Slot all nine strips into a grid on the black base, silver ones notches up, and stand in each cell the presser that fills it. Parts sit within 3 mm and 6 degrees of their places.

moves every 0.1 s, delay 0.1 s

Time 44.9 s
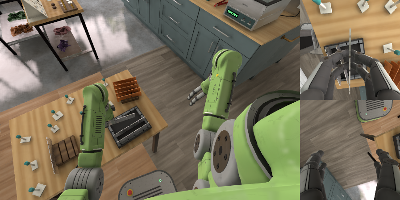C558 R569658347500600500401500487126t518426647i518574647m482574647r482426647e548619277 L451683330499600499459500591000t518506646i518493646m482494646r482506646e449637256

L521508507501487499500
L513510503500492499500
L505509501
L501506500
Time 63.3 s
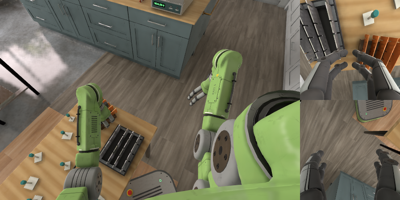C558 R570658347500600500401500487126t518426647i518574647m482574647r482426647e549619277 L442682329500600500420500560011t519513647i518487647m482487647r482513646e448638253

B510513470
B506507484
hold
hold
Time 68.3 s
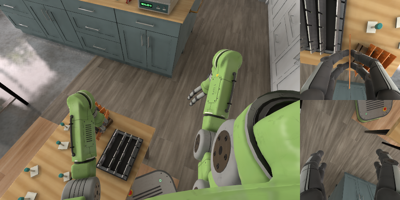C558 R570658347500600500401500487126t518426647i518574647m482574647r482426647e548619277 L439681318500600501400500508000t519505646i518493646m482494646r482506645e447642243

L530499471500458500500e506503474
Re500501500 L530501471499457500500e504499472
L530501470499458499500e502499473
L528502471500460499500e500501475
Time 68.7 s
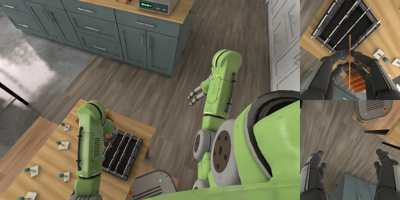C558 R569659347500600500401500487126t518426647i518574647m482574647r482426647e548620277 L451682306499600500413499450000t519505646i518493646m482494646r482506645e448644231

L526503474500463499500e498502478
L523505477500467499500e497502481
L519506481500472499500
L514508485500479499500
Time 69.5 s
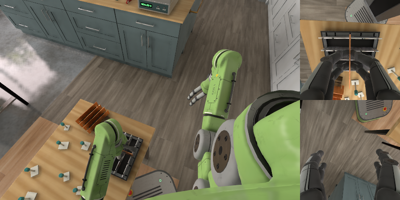C558 R569659348500600500401500487126t518426647i518574647m482574647r482426647e548620278 L465687293500600500463500407000t519505646i518493646m482494646r482506645e446646221

L499501499500500499500
hold
hold
L501501498498501501500
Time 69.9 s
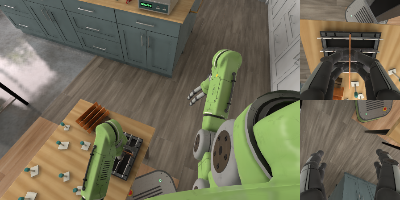C558 R569659348500600500401500487126t518426647i518574647m482574647r482426647e548620278 L464688293500600500463500407000t519505646i518493646m482494646r482506645e446646221

L502504497497501502500
L502507498
L501510499
L500511499
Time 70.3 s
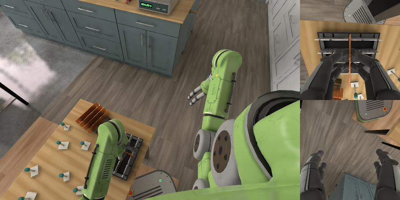C558 R569659348500600500401500487126t518426647i518574647m482574647r482426647e548620278 L465690293498600498462497407000t519505646i518493646m482494645r482506645e446646222

L499513498
L499515497
L499511500
L499507499
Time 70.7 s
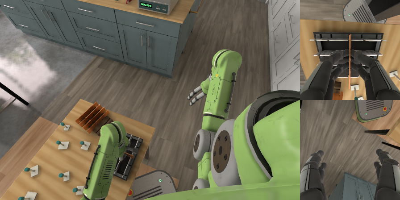C558 R569659348500600500401500487126t518426647i518574647m482574647r482426647e548620278 L465695292498600497462497407000t519505646i518493646m482494646r482506645e446647221

L499506499
L500506498
L500506498
L500504498
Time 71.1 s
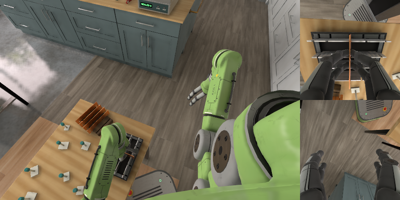C558 R569659348500600500401500487126t518426647i518574647m482574647r482426647e548620278 L465697293499600498462497407000t519505646i518493646m482494646r482506645e446647221

hold
hold
L500497498
L500492498
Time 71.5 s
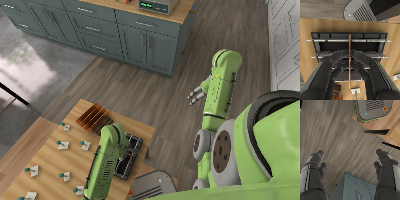C558 R569659348500600500401500487126t518426647i518574647m482574647r482426647e548620278 L465697292499600497462497407000t519505646i518493646m482494646r482506645e446647220

L500488498
L500488499
L500493499
hold
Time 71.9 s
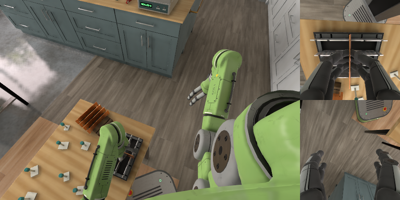C558 R569659348500600500401500487126t518426647i518574647m482574647r482426647e548620278 L465693292499600497462497407000t519505646i518493646m482494646r482506645e446647221

hold
L499500499503500499500
L499501498506500498500
L499504497505499498500
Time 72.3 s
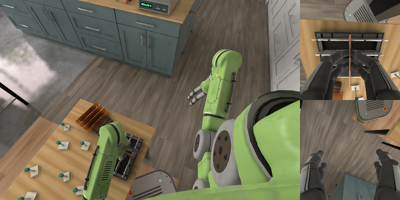C558 R569659348500600500401500487126t518426647i518574647m482574647r482426647e548620278 L465694292500600501462501407000t519505646i518493646m482494646r482506645e446647218

L499506498
L499507499501500499500
L500507499
L500507499
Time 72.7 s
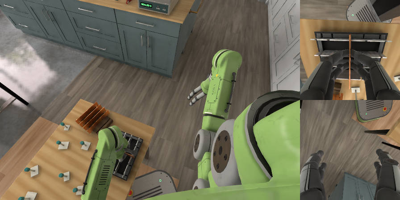C558 R569659348500600500401500487126t518426647i518574647m482574647r482426647e548620278 L465697292501600503463504407000t519505646i518493646m482494646r482506645e445647216

L500506499
hold
L500502498
hold
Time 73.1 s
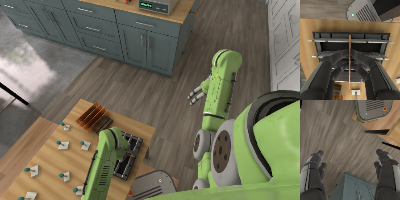C558 R569659348500600500401500487126t518426647i518574647m482574647r482426647e548620278 L465698292501600503463504407000t519505646i518493646m482494646r482506645e445647216

hold
hold
L500504499
L500509499t500481489i500529482m500527484r500474484
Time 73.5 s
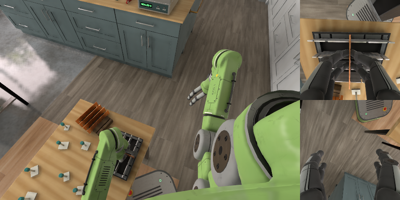C558 R569659348500600500401500487126t518426647i518574647m482574647r482426647e548620278 L465699292501600504462504407000t519505646i518493646m482494646r482506645e445647216

L500508499t500493497i500511496m500510496r500491496
L499504499t500501500i500499500m500499500r500501500
Lt500501500i500499500
L500501498t500501500i500498500m500499500r500501500
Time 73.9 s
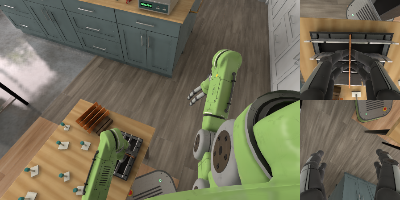C558 R569659348500600500401500487126t518426647i518574647m482574647r482426647e548620278 L465701292502600503463504407000t519507646i518491647m482491646r482508646e445647216

Lt500502500i500498500m500499500r500502500
Lt500503499i500498499m500498499r500503499
Li500498499m500498499
Lt500501500r500501500
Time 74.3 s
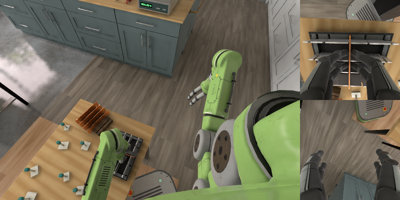C558 R569659348500600500401500487126t518426647i518574647m482574647r482426647e548620278 L465701292501600503463504407006t519510646i518489646m482489646r482510645e445647216

L500496499t500501501
L500490499t500502501i500499501m500498501r500502502
L500481500i500499501r500502501
L499473500500501500500t500502500
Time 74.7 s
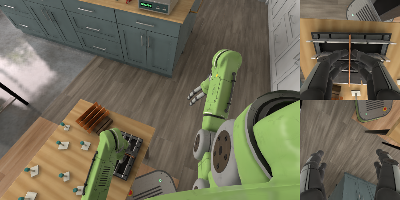C558 R569659348500600500401500487126t518426647i518574647m482574647r482426647e548620278 L465696292502600504463504407009t519512647i518487647m482488646r482512646e445647216

L493474506500508500500r500501500
L485481514499518501500
L476488523499528501500
L471492529499535501500
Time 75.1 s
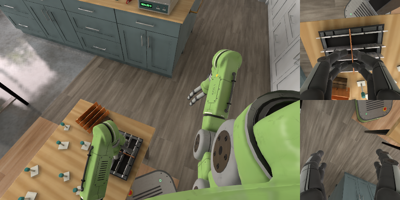C558 R569659348500600500401500487126t518426647i518574647m482574647r482426647e548620278 L458689299502600502438503422010t519513646i518487647m482487646r482513646e447646223

L467495531499539501500m500499500
L467496532500540501500
L466497533500541501500
L466498533500541501500
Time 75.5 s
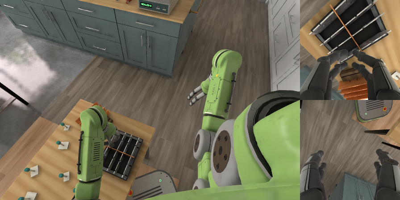C558 R569659348500600500401500487126t518426647i518574647m482574647r482426647e548620278 L444687313502600500406502467010t519513646i518487647m482487646r482513646e448644236

L467499532501541501500
L467501531501540502500
L469502530501538502500
L472503528501535501500
